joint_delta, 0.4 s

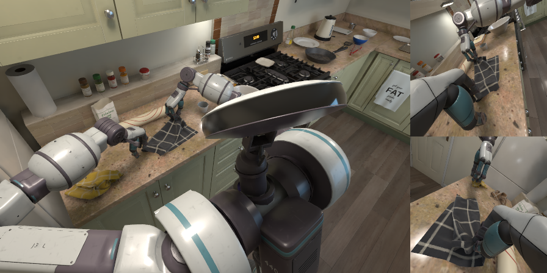R joints 84 36 -51 75 95 -85 -62, 796 -184 983, 0 0 -100, -3 100 0, 0, tips 21 47 153, 30 62 155, 6 60 152. L joints 111 56 -95 121 75 -50 18, 631 107 1028, 1 0 -100, -63 77 0, 38, tips 21 -29 153, 30 -87 155, 6 -87 154. Torso joints 488. Base. Camera -66 287 1796, 55 -45 -71, -60 -80 4

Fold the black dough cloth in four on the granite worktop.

R500500500500500500500525t501487500i500521500m500522502 L500500500500500500500499t500500500i500500500m500500500 B500500500
